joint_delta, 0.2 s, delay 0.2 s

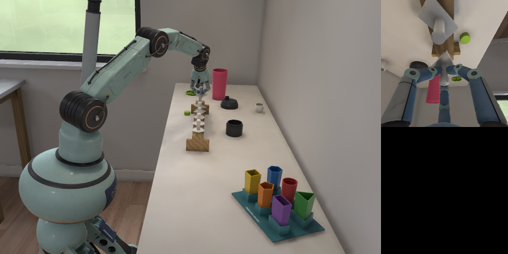R joints -56 47 58 8 46 -93, 370 647 141, 6 46 -88, -80 56 24, 10, tips 0 -14 144, 11 6 144, -11 6 144. Torso joints 252. Base. Camera 347 -1156 673, -1 93 -38, 100 3 3

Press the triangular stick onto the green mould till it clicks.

R514438537491524528490t500510495i486492491m515492491 B500500500
